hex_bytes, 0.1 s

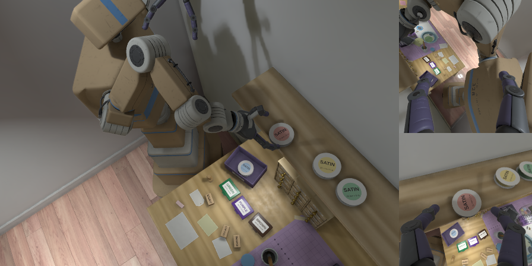R 87 885 415, 69 71 13, 18 0 -98, 102, tips 0 -60 146, 0 59 147. L -191 655 653, -32 71 -63, -94 -34 9, 126, tips 0 75 146, 0 -74 147. Camera 1518, -14 89 42, 99 16 0

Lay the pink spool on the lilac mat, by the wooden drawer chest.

7F7809893800800800312800800800800800800800800800800800800000800800800800800800
